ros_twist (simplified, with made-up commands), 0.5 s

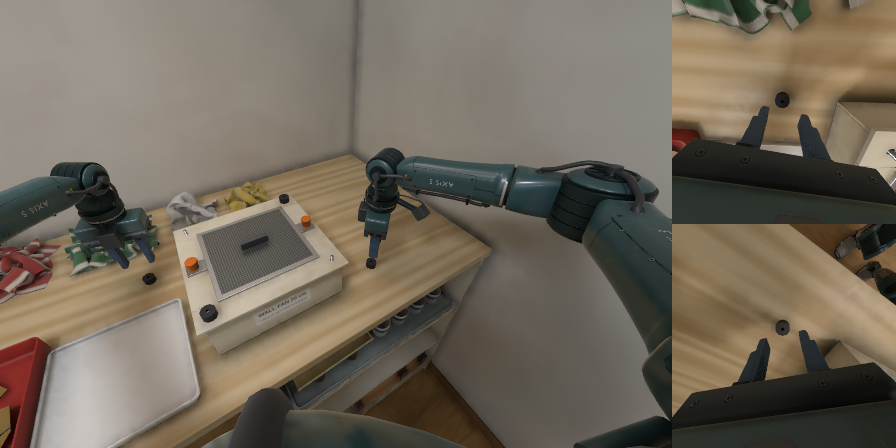R 536 -212 79, 1 0 -100, -88 48 -1, 42. L 613 332 78, 0 1 -100, 14 -99 -1, 42. Base. Camera 112 -19 534, 74 -17 -65, -22 -98 0

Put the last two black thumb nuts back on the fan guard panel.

right_twist: {linear: {x: 0.009, y: 0.006, z: -0.100}, angular: {x: 0.00, y: 0.00, z: 0.00}}
right_gripper: {position: 0.042}
left_twist: {linear: {x: 0.004, y: 0.007, z: -0.099}, angular: {x: 0.00, y: 0.00, z: 0.00}}
left_gripper: {position: 0.042}
cmd_vel: {linear: {x: 0.000, y: 0.000}, angular: {z: 0.000}}
